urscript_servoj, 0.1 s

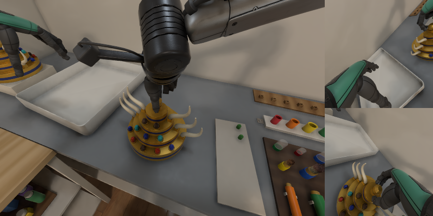R joints 146 26 -112 122 83 -72 98, 464 -4 160, 0 0 -100, 100 -4 0, 34, tips 14 22 125, 24 71 125, 7 72 125, -10 39 62, -22 39 57. L joints 126 71 -92 96 107 -71 -12, 562 303 223, 0 0 -100, -79 61 0, 96, tips 15 12 123, 21 -106 124, 4 -106 125, -13 -107 122, -28 -104 102. Torso joints 146. Base. Head -3 31. Camera 200 -5 404, 70 -4 -72, -5 -100 1
servoj([2.5562, 0.4555, -1.9560, 2.1283, 1.4458, -1.2609, 1.7060]) # right
rq_move(163) # right
set_thumb([0.014, 0.022, 0.125]) # right
set_index([0.024, 0.071, 0.125]) # right
set_middle([0.007, 0.072, 0.125]) # right
set_ring([-0.010, 0.039, 0.062]) # right
set_little([-0.022, 0.039, 0.057]) # right
servoj([2.2044, 1.2470, -1.6075, 1.6753, 1.8603, -1.2413, -0.2064]) # left
rq_move(0) # left
set_thumb([0.015, 0.012, 0.123]) # left
set_index([0.021, -0.106, 0.124]) # left
set_middle([0.004, -0.106, 0.125]) # left
set_ring([-0.013, -0.107, 0.122]) # left
set_little([-0.028, -0.104, 0.102]) # left
set_torso([0.146])
set_base([0.000, 0.000, 0.0000])
set_head([-0.0521, 0.5403])

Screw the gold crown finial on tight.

servoj([2.4788, 0.6526, -1.9446, 2.1753, 1.4208, -0.9910, 1.1596]) # right
rq_move(162) # right
set_index([0.024, 0.070, 0.125]) # right
set_middle([0.007, 0.071, 0.126]) # right
set_ring([-0.010, 0.039, 0.064]) # right
set_little([-0.022, 0.039, 0.059]) # right
servoj([2.1995, 1.2478, -1.6106, 1.6766, 1.8587, -1.2363, -0.2076]) # left
set_torso([0.148])
set_base([0.000, 0.000, -0.0001])
